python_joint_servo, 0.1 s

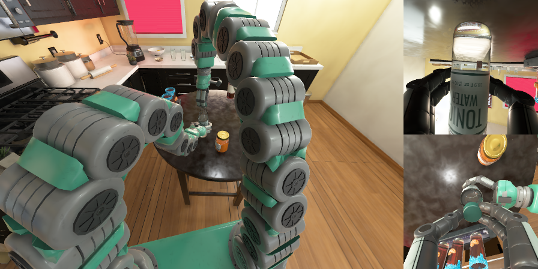R joints -10 9 2 13 -4 34 -142, 620 -148 225, 0 0 -100, -86 51 0, 21, tips 0 -18 144, 12 21 145, -12 19 146. L joints -32 7 -3 35 1 -17 -85, 629 -151 76, 80 -50 -34, 53 85 0, 40, tips 0 28 144, 12 -31 146, -12 -27 146. Camera 30 -16 590, 70 -14 -70, -20 -98 0
right.servo_j([-0.180, 0.163, 0.038, 0.221, -0.071, 0.589, -2.472])
right.gripper.move(0.021)
right.move_thumb(0.000, -0.018, 0.144)
right.move_index(0.012, 0.021, 0.145)
right.move_middle(-0.012, 0.019, 0.146)
left.servo_j([-0.564, 0.128, -0.047, 0.613, 0.012, -0.305, -1.483])
left.gripper.move(0.040)
left.move_thumb(0.000, 0.028, 0.144)
left.move_index(0.012, -0.031, 0.146)
left.move_middle(-0.012, -0.027, 0.146)

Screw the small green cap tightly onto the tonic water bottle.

right.servo_j([-0.180, 0.163, 0.038, 0.224, -0.071, 0.585, -2.470])
right.gripper.move(0.006)
right.move_thumb(0.000, 0.012, 0.128)
right.move_index(0.012, -0.006, 0.134)
right.move_middle(-0.012, -0.006, 0.135)
left.gripper.move(0.025)
left.move_thumb(0.000, -0.002, 0.132)
left.move_index(0.012, -0.004, 0.137)
left.move_middle(-0.012, -0.001, 0.136)
